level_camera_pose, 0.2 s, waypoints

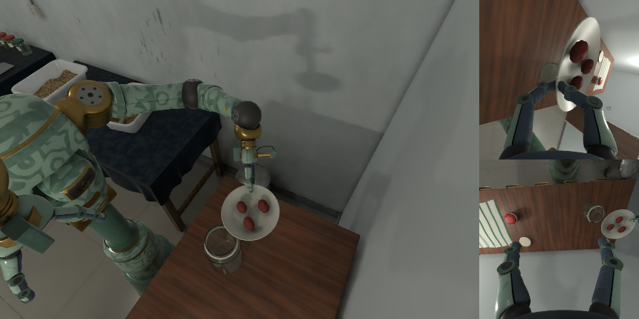R -212 279 97, 0 100 0, 49 0 87, 83, tips 0 -50 96, 0 49 97. L -10 534 326, 1 70 -71, -18 -70 -69, 0, tips 0 3 94, 0 -4 94. Camera 699, -5 79 61, 100 7 0
R447570274500600500549500587083t500500500i500500500 L498634332501570429482430431000t500500500i500500500

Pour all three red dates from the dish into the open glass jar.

L496634332499570429480430431000t500472472i500536448
